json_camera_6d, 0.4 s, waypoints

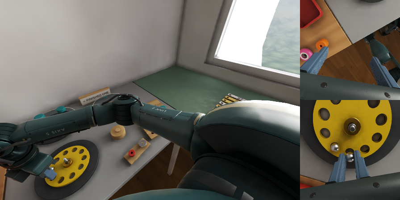R -350 257 388, -1 79 61, 98 14 -17, 18. L -358 264 157, 1 79 61, 100 3 -5, 88. Base. Head -41 38. Camera 489, 0 -79 -61
{"right": {"position": [-0.350, 0.257, 0.388], "rotation": [0.215, -0.597, 0.773, 0.977, 0.137, -0.167], "gripper": 0.018}, "left": {"position": [-0.358, 0.264, 0.157], "rotation": [0.053, -0.610, 0.790, 0.999, 0.028, -0.046], "gripper": 0.088}, "base": [0.000, 0.000, 0.000], "head": [-0.709, 0.658]}

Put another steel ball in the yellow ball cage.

{"right": {"position": [-0.350, 0.268, 0.398], "rotation": [0.216, -0.596, 0.773, 0.976, 0.138, -0.167], "gripper": 0.033}, "left": {"position": [-0.358, 0.264, 0.157], "rotation": [0.054, -0.611, 0.790, 0.999, 0.028, -0.046], "gripper": 0.088}, "base": [0.000, 0.000, 0.000], "head": [-0.709, 0.658]}
